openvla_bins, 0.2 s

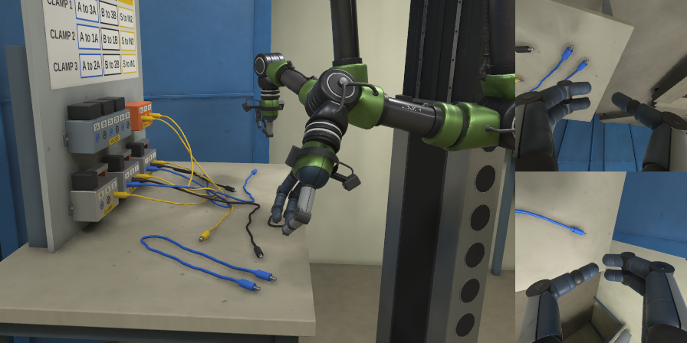R 19 -139 1526, -15 56 81, -22 -82 52, 5, tips 0 -12 129, 12 10 131, -12 11 131. L 41 94 739, -40 90 19, 9 24 -97, 26, tips 0 22 129, 12 -21 131, -12 -21 130. Base. Camera 405, 1 -97 -25

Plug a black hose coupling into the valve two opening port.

117 125 104 111 161 161 0 128 130 128 128 126 128 128 126 128 128 128 128 128 128 128 53 128 128 128 128 128 128 128 128 128 128 128 128
